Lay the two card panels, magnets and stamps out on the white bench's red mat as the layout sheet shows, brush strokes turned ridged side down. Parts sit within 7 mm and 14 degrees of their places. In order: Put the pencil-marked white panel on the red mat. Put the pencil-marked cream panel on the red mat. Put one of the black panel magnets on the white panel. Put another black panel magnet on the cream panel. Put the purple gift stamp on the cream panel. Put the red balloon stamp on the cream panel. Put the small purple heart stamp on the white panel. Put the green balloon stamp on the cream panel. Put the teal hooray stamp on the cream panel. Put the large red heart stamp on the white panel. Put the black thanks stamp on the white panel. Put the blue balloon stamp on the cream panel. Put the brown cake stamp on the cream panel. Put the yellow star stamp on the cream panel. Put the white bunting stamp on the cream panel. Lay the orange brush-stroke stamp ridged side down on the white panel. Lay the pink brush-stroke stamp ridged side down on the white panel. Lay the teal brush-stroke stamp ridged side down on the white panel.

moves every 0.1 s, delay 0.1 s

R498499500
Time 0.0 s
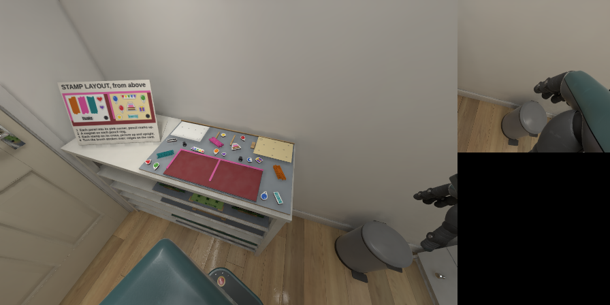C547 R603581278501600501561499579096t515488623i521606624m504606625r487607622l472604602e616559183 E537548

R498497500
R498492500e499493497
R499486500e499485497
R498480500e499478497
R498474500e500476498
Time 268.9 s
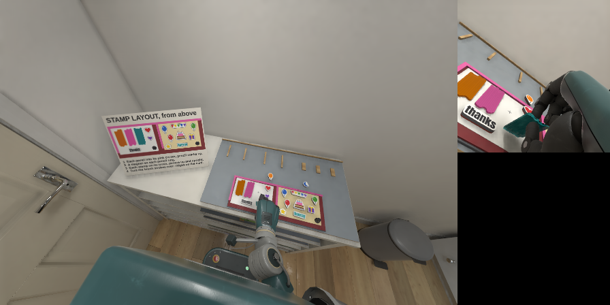C554 R533656299512586550521449583000t518538607i519555608m506543574r490540566l479539560e559623179 E514554

Rt500502498i500497498m500500499r500500499l500500499
Rt501505497i501494496m500500497r500500497l500500497
R499500501t501508496i501493495
R499496502m500500497r500500497l501500497e505501502
R500493502m500500497r500500497l501501498
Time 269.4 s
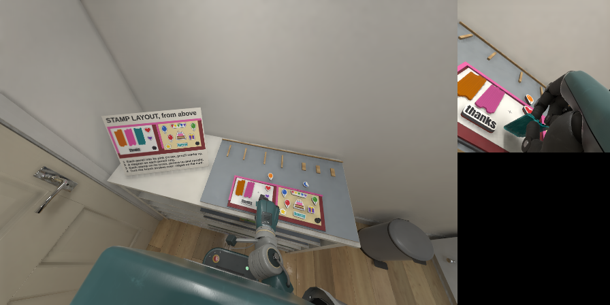C554 R533655299512586550521449583000t518538606i519554608m507543571r490540563l479539557e559623179 E514554

R500491505495501501500m500500497r500500497l501501498
R500491509490503502500m500500497r500500497l500500498
R500492516483504504500m500500497r500500497l500500498
R500495520477505505500
R500496522473505506500m500500497r500501498l500501498
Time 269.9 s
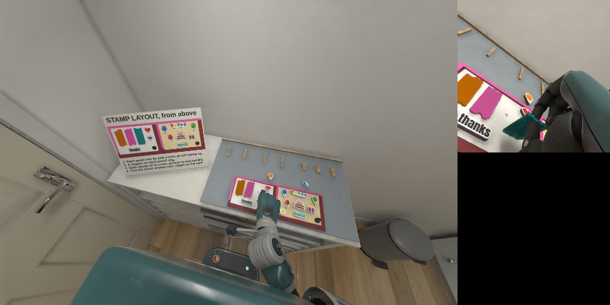C554 R533652303510594533527465590000t518538606i519554608m507543566r490540559l479540554e557631193 E514554

R499498522472505507500e486522574
R499500521472505508500e499514579
R500501520474505507500m500501499r499501499l500501499e508505575
R501502516479504506500e510498559
R501503511485503505500e511495540
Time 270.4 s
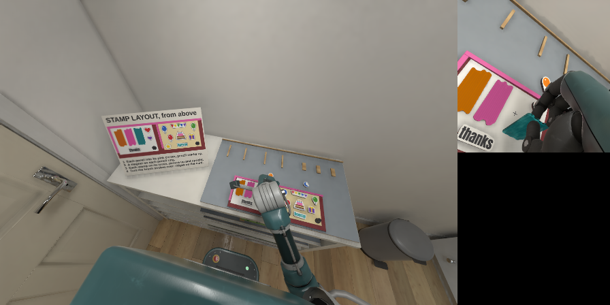C554 R533652311498599486536513592000t518538606i519554608m507544563r490541557l478541552e557637228 E514554

R500502504492501503500m500501499r500501499l500500499e507497520
hold
hold
hold
hold
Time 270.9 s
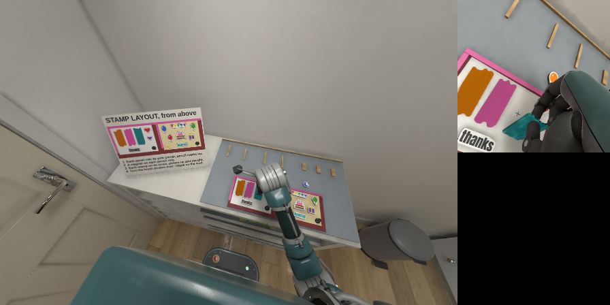C554 R533652313494597476536524590000t518538606i519554608m507545562r490542556l478542551e558636234 E514554

hold
R500504500499499502500
R500507500499497505500
R500506500
R499503499501499502500
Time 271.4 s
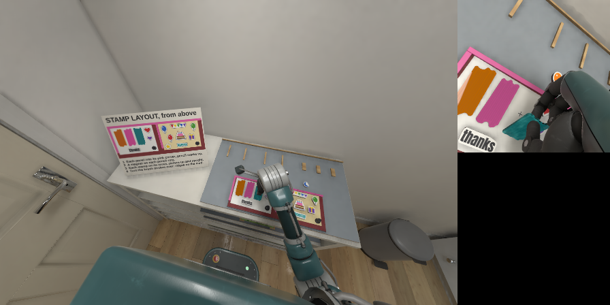C554 R533654313490596475533527591000t518538606i519554608m507545562r490542556l478542551e559636232 E514554

hold
R498501499500500500500
hold
hold
Rt501505498i501494497r500501500
